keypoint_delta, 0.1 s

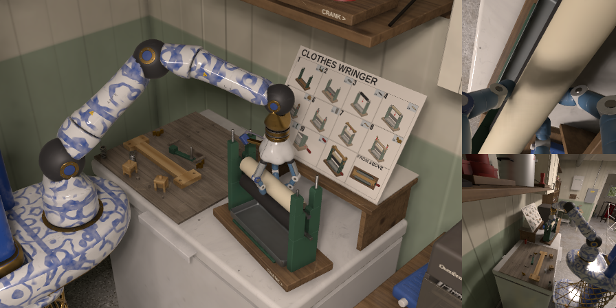R 105 927 1225, 0 100 1, 85 0 53, 44, tips 0 -37 147, 21 17 144, -20 18 144. Base. Camera 1121, -1 56 83, 100 1 0

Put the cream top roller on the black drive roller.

R500508500512500508487500492t500519494i491489495m510489494 B500500500
